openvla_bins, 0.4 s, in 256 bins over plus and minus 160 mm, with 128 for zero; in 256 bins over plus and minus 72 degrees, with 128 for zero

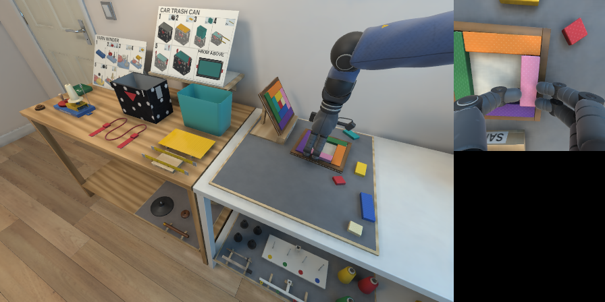R 324 4 741, 0 76 65, -56 54 -63, 23, tips 0 -25 159, 15 21 161, -15 21 161. Base. Camera 530, 0 -75 -66

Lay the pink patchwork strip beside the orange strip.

127 134 131 128 128 128 14 128 124 130 128 132 130 128 131 129 128 128 128
